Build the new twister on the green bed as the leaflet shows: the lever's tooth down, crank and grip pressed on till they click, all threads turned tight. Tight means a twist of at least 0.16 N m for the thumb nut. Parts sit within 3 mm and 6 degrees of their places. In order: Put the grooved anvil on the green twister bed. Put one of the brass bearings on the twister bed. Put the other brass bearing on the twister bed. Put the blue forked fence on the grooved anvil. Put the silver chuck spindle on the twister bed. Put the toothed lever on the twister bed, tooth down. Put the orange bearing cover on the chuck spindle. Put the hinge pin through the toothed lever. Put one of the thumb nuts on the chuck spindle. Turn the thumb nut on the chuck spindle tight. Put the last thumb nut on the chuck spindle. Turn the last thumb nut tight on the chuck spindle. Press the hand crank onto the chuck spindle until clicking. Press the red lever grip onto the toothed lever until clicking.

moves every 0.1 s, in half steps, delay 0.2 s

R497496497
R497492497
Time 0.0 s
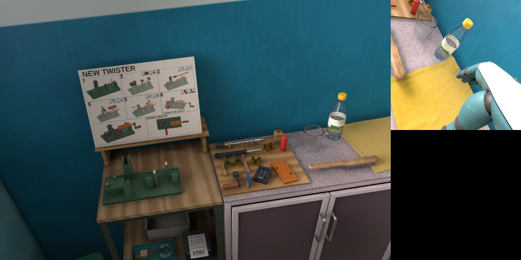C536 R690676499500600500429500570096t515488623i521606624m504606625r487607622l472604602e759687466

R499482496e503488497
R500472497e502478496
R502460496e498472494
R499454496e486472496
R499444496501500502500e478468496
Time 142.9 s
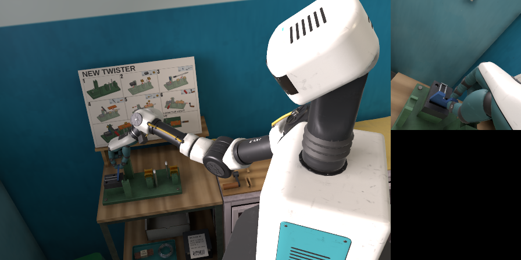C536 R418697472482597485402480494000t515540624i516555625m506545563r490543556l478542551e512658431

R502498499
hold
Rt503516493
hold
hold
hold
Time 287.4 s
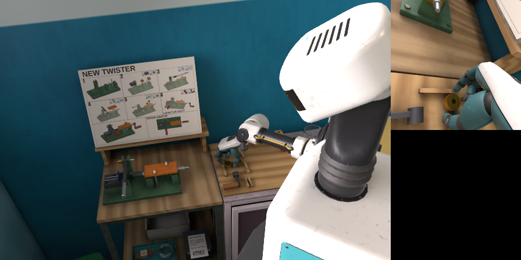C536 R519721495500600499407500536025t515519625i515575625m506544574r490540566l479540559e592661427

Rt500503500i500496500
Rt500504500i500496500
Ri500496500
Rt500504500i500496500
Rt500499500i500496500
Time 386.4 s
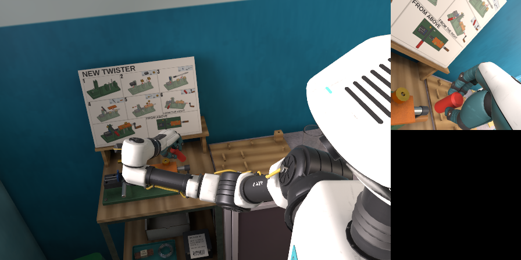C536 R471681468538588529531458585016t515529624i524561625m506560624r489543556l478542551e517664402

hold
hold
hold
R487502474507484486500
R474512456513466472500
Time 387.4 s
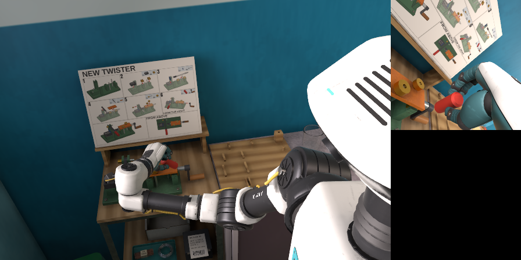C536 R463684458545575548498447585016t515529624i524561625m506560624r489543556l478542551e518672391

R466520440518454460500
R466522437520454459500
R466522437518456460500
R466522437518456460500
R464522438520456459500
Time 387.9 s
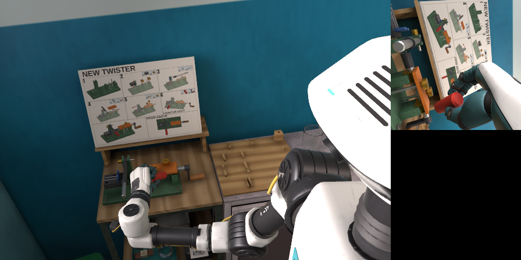C536 R454689444542549576448445565016t515529624i524561625m506560624r489543556l478542551e525680378

R464522438520456459500i498489496m499493498
R464522438520456459500
R464524441520456459500
R464524444520456459500
R462524448521456460500
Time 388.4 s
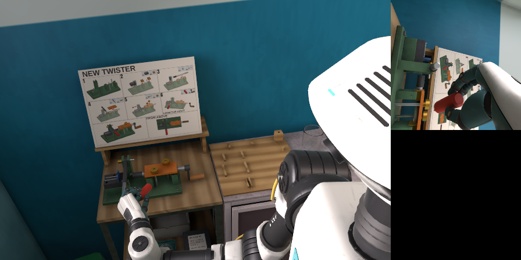C536 R443694428521521596410465527016t515529624i523561625m506560625r489543556l478542551e534685368

R462524456521456460500
R464522484518462466500
R470518505513470472500
R479508513508482485500
R492500507
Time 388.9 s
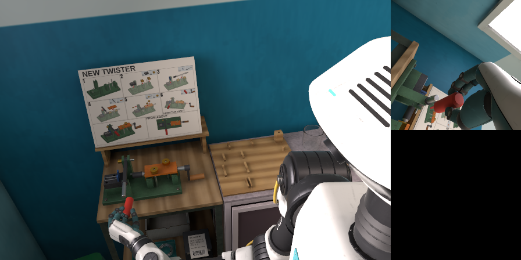C536 R433700419490502599401495490016t515529624i523561625m505560625r489543556l478542551e539685370

hold
hold
hold
hold
hold
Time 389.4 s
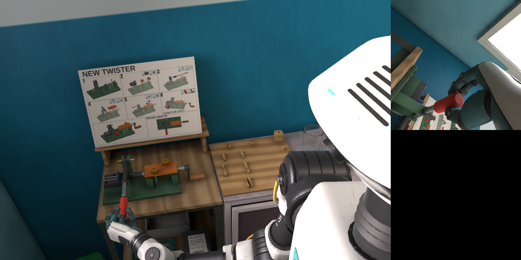C536 R431701420485500599401500485016t515529624i523561625m505560625r489543556l478542551e539685371

R497498500
hold
hold
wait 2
R501498502500498500500
R503498503502496499500
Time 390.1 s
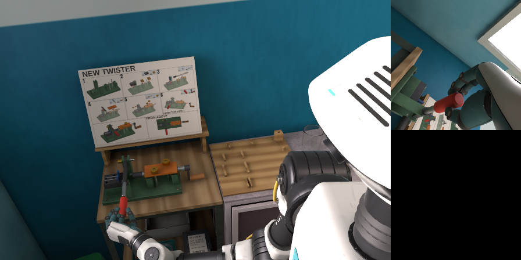C536 R430701420485500599401500485016t515529624i523561625m505560625r489543556l478542551e539685371

R504500505502496499500
R504498505500496500500
R502498506500496500500
R499498508
R498498510
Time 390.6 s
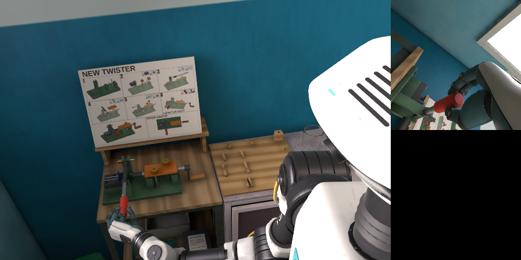C536 R431701422482500598402500482016t515529624i523561625m505560625r489543556l478542551e540684373

R499496511
R499496511t501519494i498488496m500493496
R499496511
R498498510
R498498510
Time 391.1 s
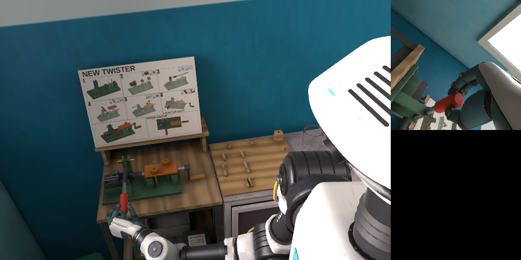C536 R430702425481500598402501481016t515529624i523561625m506559625r489543556l478542551e540684376

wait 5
R500496497
hold
hold
R499496508
R497496521
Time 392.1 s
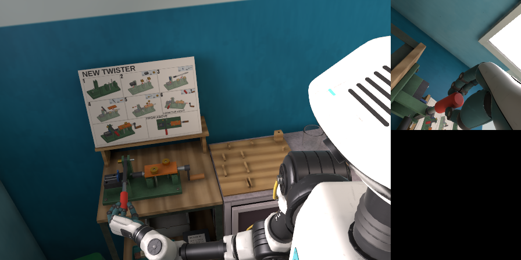C536 R430702427481500598402501481016t515529624i523561625m506560625r489543556l478542551e539683377

R495496531
R495498531
R497496530
R497496527m500494497
R499496517
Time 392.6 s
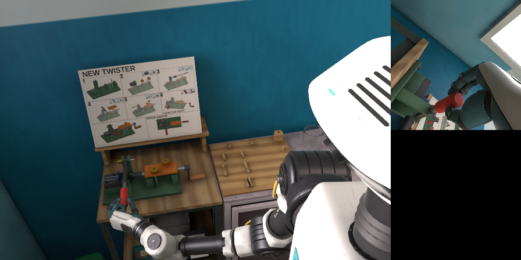C536 R429702432481500598402501481016t515529624i523561625m506560625r489543556l478542551e538682381

hold
hold
R500498497
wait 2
R500496500
R500496503
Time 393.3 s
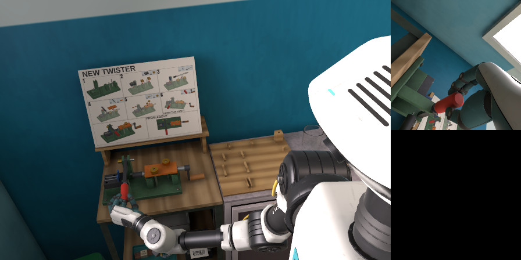C536 R429702436481500598402501481016t514529624i523561625m506560625r489543556l478542551e537681383

R499496508
R499496508
R499496508
R499496508
R499496508
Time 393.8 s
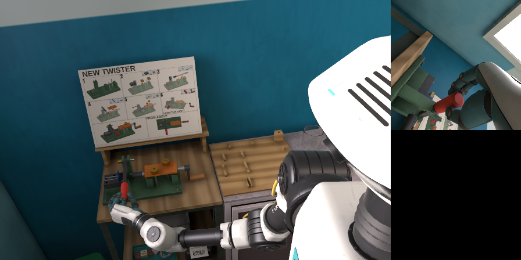C536 R428702438481500598402501481016t514529624i523561625m506560625r489543556l478542551e537680384

R499496508
R500496506
R500498506
hold
hold
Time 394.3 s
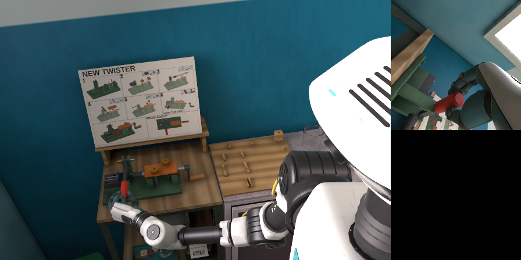C536 R428702439481500598402501481016t514529624i523561625m506560624r489543556l478542551e536680385

hold
R501498502
R502498499
R502498496
R502498493t503518494i498487495m500494498
R503498492
R504498489
R500496497
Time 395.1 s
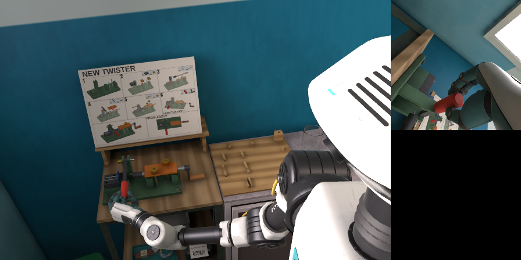C536 R428702439481500598402501481016t514529624i523561625m506560625r489543556l478542551e536680385

hold
hold
hold
hold
hold
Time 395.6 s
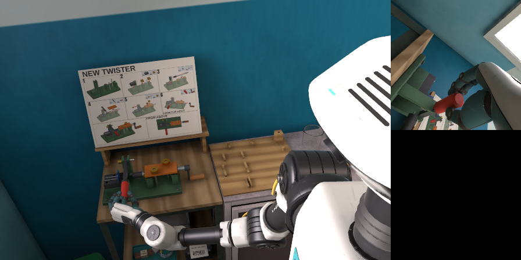C536 R428701439481500598402501481016t514529624i523560625m506560625r489543556l478542551e536680385

Rt502510498i499493498m500496499
Rt500501500i500499500m500499500
Rt500498500i500502500m500502500
R500498500t500497500i500504500m500504500
Rt500492500i500511500m500512500r500499502l500499501
Rt501491500i500511500m500512500r500499504l501498503
Rt501496500i500507500m500508500l501498506
Rr500499506l500500504
Rr500500504l500500503
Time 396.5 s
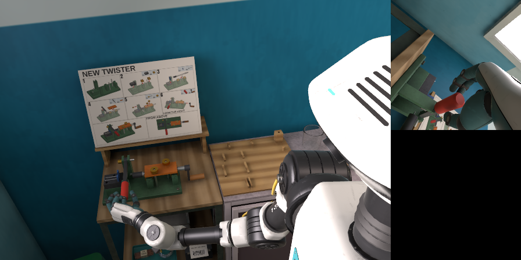C536 R428702439481500598402501481038t514519624i524573625m506573625r490542559l478540554e536680385

Rr500501503l500500502
Rr500500502
Rl501500502
hold
Rr500499501
Rl500499501
R502496496t500495500i500505500m500505500r500499501
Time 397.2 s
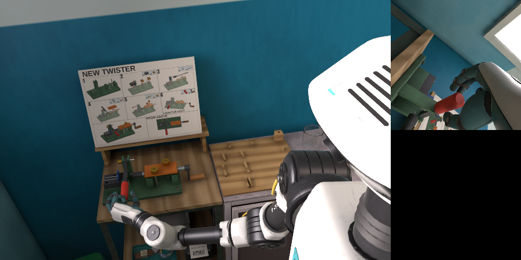C536 R428702439481500598402501481037t514520624i524573625m506573625r490540565l479540559e536680385

R502496485t501484500i500517500m500517500
R505498469t501480500i500521500m500520500
R507494457500502503500
R510486451497506503500t500492500
R514460456488520508500
R518436463477534513500
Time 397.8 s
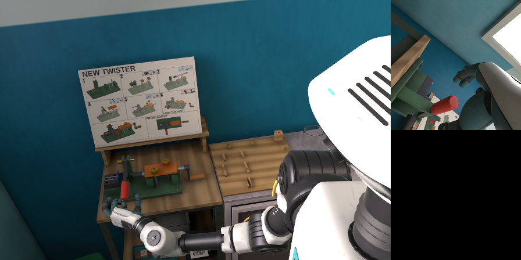C536 R429701433482500598402500482077t515501625i524594625m506593625r490540566l478539560e538681382

R520418474467542513500
R524414484461544507500
R525410492457542503500
R526408496455538500500
R523418496458528497500
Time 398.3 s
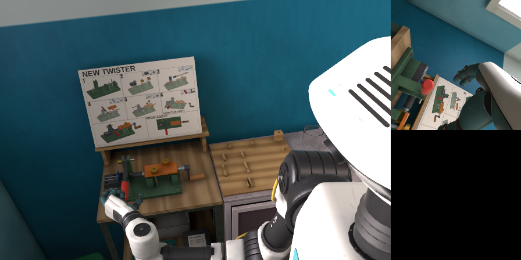C536 R435686426510524597401491513080t515499625i524594625m506594625r490540566l478539560e533684370

R521430497462522496500
R514454498476512497500
R506476498
hold
R502494496500502500500
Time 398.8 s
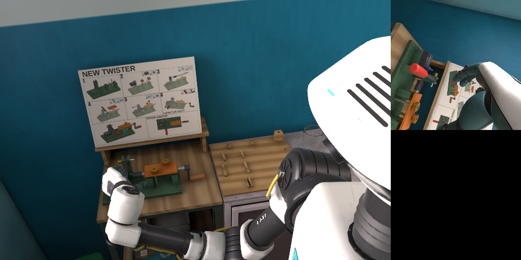C536 R440672426528550582405500532080t515499625i524594625m506594625r490540566l478539560e519681369

hold
hold
hold
hold
hold
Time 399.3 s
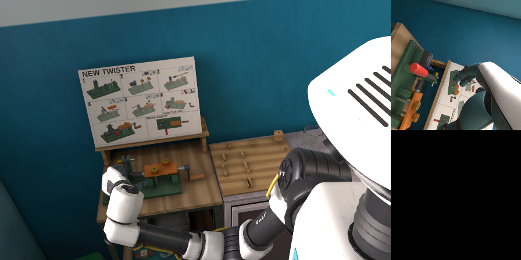C536 R440671425529550582406500533080t515499625i524594625m506594625r490540566l478539560e518680369

hold
hold
hold
hold
hold
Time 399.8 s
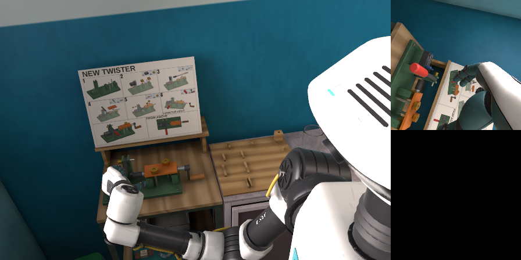C536 R440671426529550582406500533080t515499625i524594625m506594625r490540566l478539560e518680369

done
